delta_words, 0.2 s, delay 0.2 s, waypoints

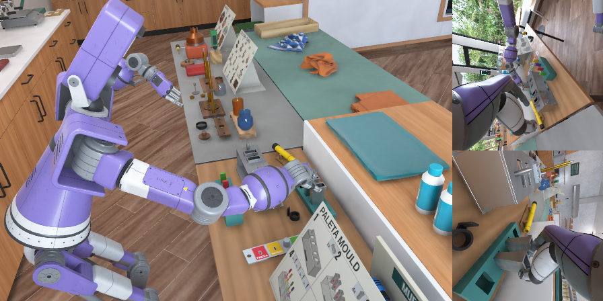R 245 830 1065, 67 72 16, -23 0 97, 13, tips 15 26 124, 15 65 125, 6 44 68, -10 40 61. L -241 633 1411, 59 77 25, -38 0 92, 20, tips 15 -23 124, 15 -71 125, 7 -43 74, -10 -40 66. Base. Camera 926, -4 53 85, 100 8 0

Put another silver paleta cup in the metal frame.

R up 40 tipaway 0 close 13t501507498i501493498m500500497r500501497 L right 0 tipaway 0 close 1t500500500i500500500m500500499r500500500 B500500500
